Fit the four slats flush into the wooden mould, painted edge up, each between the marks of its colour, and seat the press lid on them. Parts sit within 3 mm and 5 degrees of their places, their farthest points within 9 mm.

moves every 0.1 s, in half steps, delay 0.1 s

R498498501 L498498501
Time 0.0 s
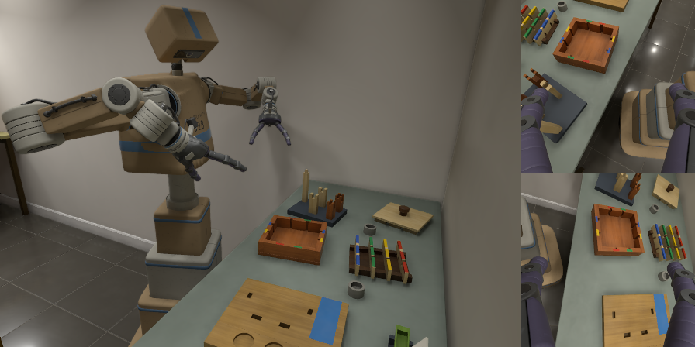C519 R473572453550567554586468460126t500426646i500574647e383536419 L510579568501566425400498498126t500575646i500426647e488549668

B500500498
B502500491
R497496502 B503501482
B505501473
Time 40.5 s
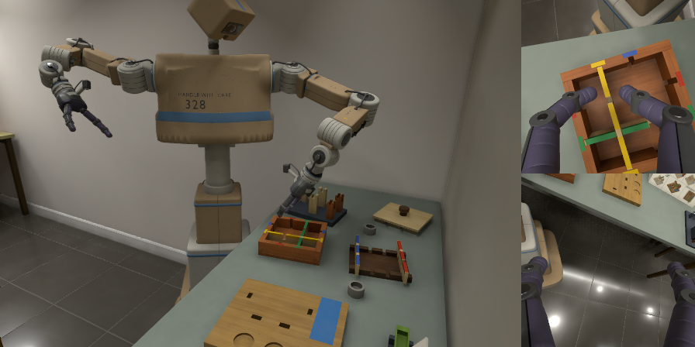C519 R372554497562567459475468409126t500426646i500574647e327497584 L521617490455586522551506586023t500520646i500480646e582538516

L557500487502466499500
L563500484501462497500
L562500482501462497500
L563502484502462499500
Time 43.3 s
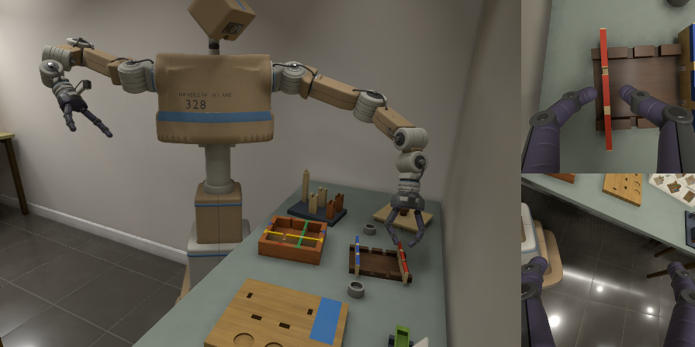C519 R372554497562567459475468409126t500426646i500574647e327497584 L608629462489591461403499526023t500520646i500480646e592540532

hold
hold
L499496503
hold
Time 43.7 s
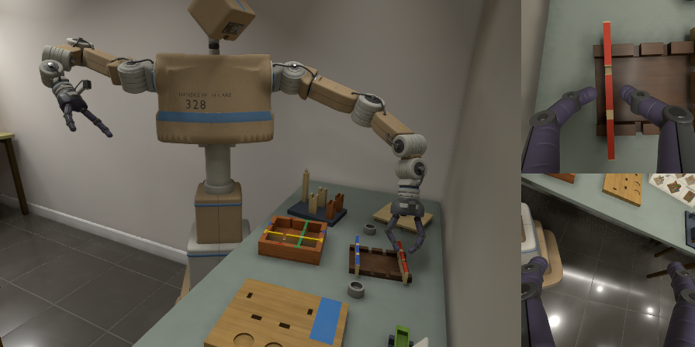C519 R372554497562567459475468409126t500426646i500574647e327497584 L608632462489591460403500525023t500520646i500480646e591541532

hold
hold
L496496502
hold
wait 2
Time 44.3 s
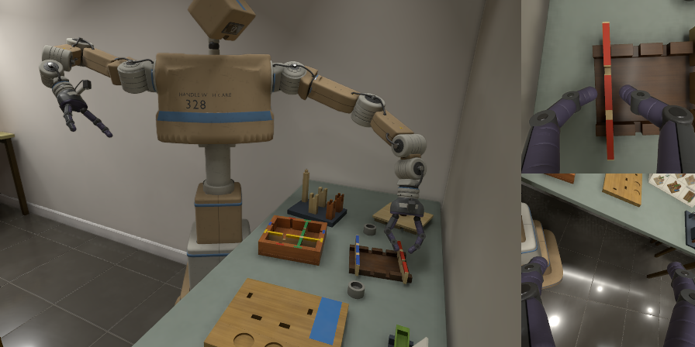C519 R372554497562567459475468409126t500426646i500574647e327497584 L607632462490591460403500525023t500520646i500480646e591541532

L501516502t500496500i500504500
L501534502
L498536501t500496500i500504500
L498524501t500496500i500504500
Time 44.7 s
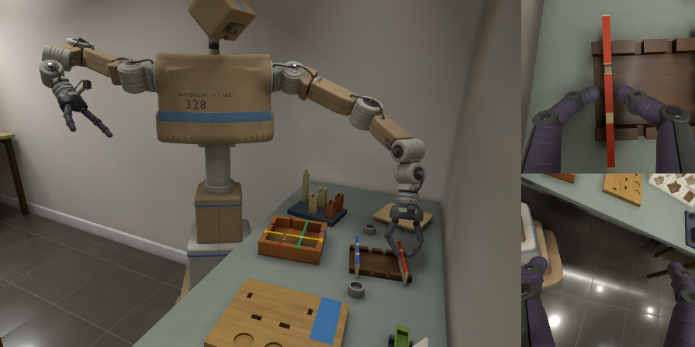C519 R372554497562567459475468409126t500426646i500574647e327497584 L608637462489591460403500526016t500517646i500484646e589543530

L499512503t500496500i500504500
Lt500496500i500504500
Lt500496500i500504500
L498494501t500496500i500504500
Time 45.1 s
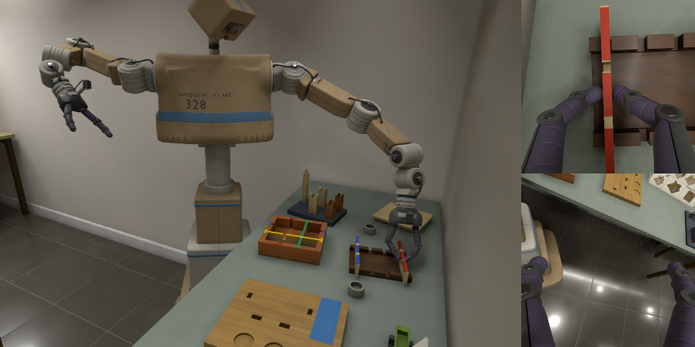C519 R372554497562567459475468409126t500426646i500574647e327497584 L608639462489591460403500525007t500512646i500488646e587546528

L498486501t500499500i500501500
L500476500t500490495i500517492
L501474502t500480488i500531481
L499478503t500473483i500539472
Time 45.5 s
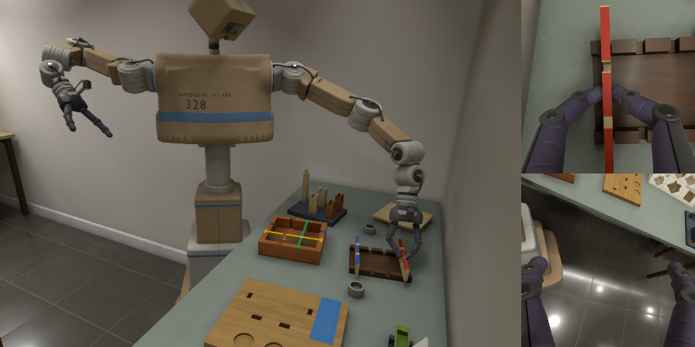C519 R372554497562567459475468409126t500426646i500574647e327497584 L608636462490591460403500525003t500509645i500490646e589544530

L499486503i500538474
Lt500475485
L499494503i500538474
hold
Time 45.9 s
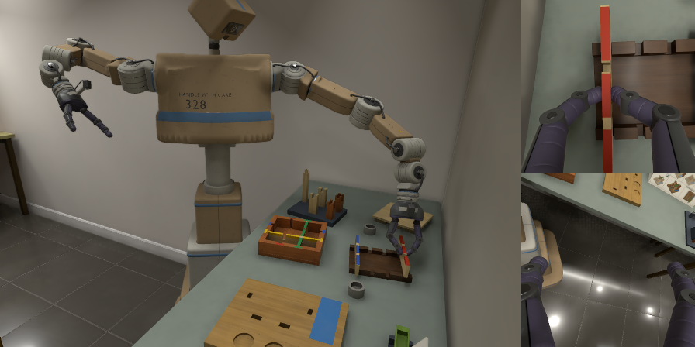C519 R372554497562567459475468409126t500426646i500574647e327497584 L608635462490591460403500525002t500508644i500490646e590543531

hold
hold
L498472501
L496448502500502500500
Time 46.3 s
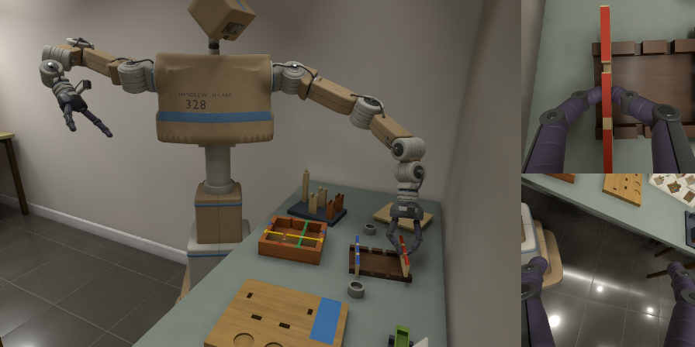C519 R372554497562567459475468409126t500426646i500574647e327497584 L607634462490591460403500525002t500508644i500490646e590543531

L486444508500514500500
L475452513498528501500
L469470513498536501500
L467488514501538502500
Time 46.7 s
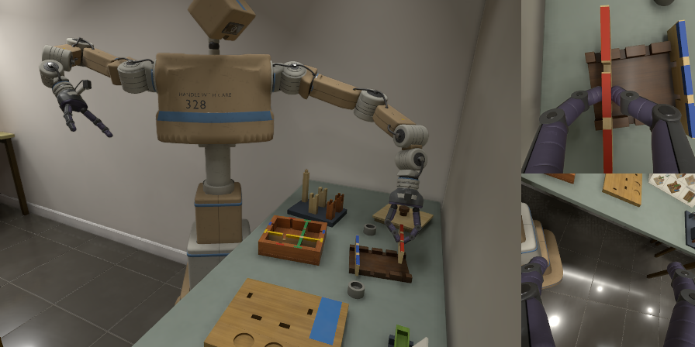C519 R372554497562567459475468409126t500426646i500574647e327497584 L604624463485591461407501538002t500508644i500490646e594537535

L464494513501538502500e498488486
L465496515501538502500
L466496517498538501500
L464496517498538501500
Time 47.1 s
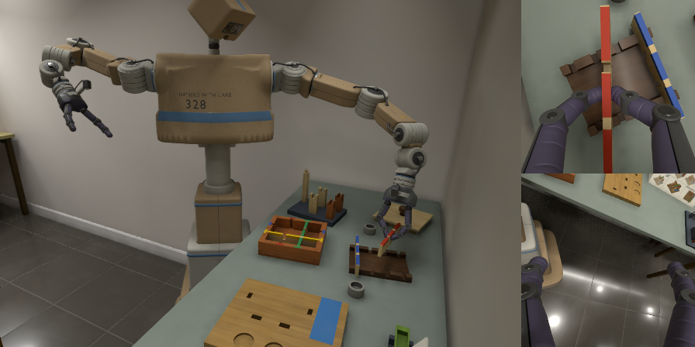C519 R372554497562567459475468409126t500426646i500574647e327497583 L596623466473591468424500565002t500508644i500490646e594535534

L465494515500538500500
L464496513501538502500
L464496513501538502500
L462496514500540500500
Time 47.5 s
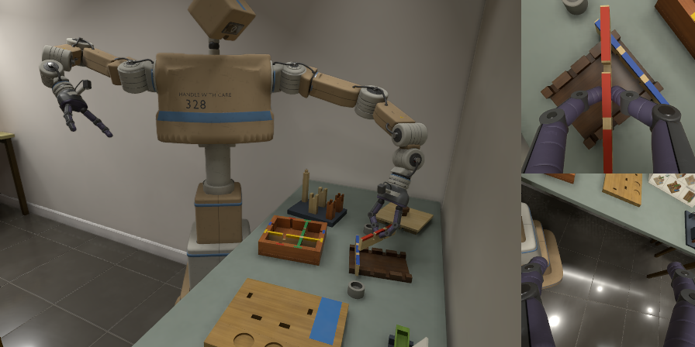C519 R372554497562567459475468409126t500426646i500574647e327497584 L589623469465590476442500581002t500508644i500490646e593534531

L465496515500538500500
L465496515500538500500
L464496513500538500500
L462496514501538502500
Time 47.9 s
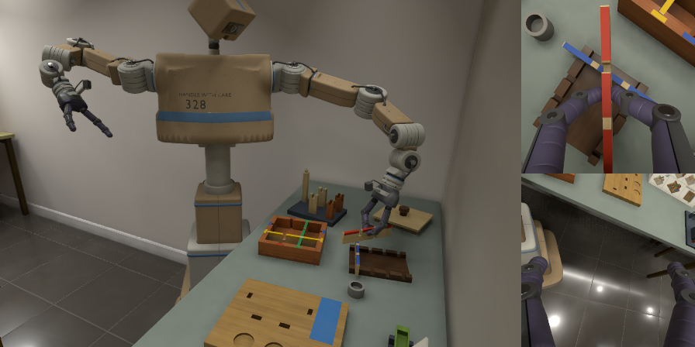C519 R372554497562567459475468409126t500426646i500574647e327497584 L582623472460591486467500595002t500508644i500490646e591533527

L465496515501538502500
L464494513498538501500
L463496516500538500500
L465496515500538500500
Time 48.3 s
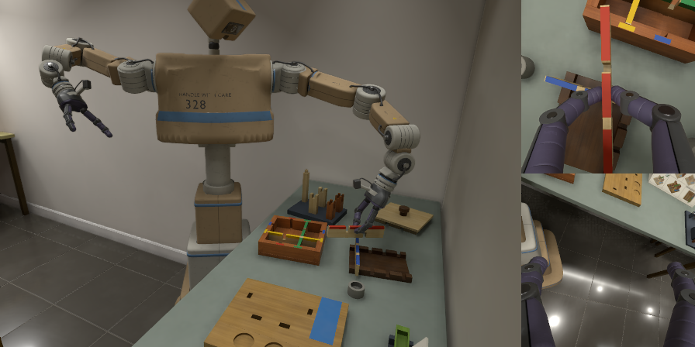C519 R372554497562567459475468409126t500426646i500574647e327497584 L574622474457590497495500600002t500508644i500490646e588533522

L464496513500538500500
L462496514500538500500
L462498514501538502500
L463498516501538502500
